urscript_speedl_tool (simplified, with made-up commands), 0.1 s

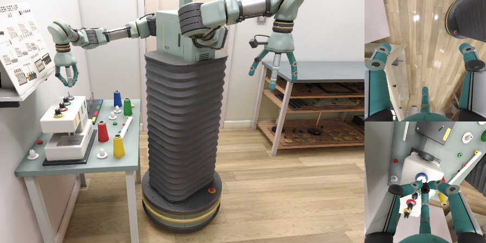R -513 415 1154, 0 100 1, 100 0 -1, 14, tips 0 -14 146, 12 8 146, -14 7 146. L 311 259 836, 0 100 0, -67 0 74, 142, tips 0 82 147, 71 -41 147, -71 -41 147. Base. Camera 698, 2 46 89, 100 -3 0

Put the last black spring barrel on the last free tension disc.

right: speedl(in_tool([-0.010, 0.000, 0.026, -0.02, 0.00, -0.03]), a=5)
right: rq_move(255)
right: set_thumb([0.000, 0.000, 0.000])
right: set_index([0.000, 0.000, 0.000])
right: set_middle([0.000, 0.000, 0.000])
left: speedl(in_tool([0.000, 0.000, 0.000, 0.00, 0.00, 0.00]), a=5)
left: rq_move(0)
left: set_thumb([0.000, 0.000, 0.000])
left: set_index([0.000, 0.000, 0.000])
left: set_middle([0.000, 0.000, 0.000])
set_base([0.000, 0.000, 0.00])
